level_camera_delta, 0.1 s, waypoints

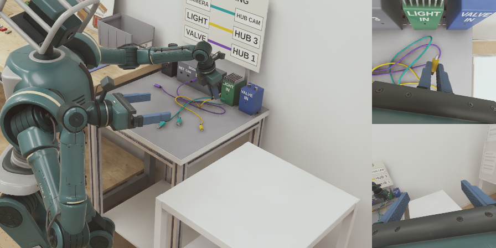R -37 673 1178, 89 7 44, 45 -8 -89, 110. L 170 1014 1890, 30 94 18, 54 -1 -84, 12. Base. Camera 1100, 3 52 85, 100 -6 0

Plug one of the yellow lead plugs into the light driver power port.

R500500500 L520524535500472499488 B500500500
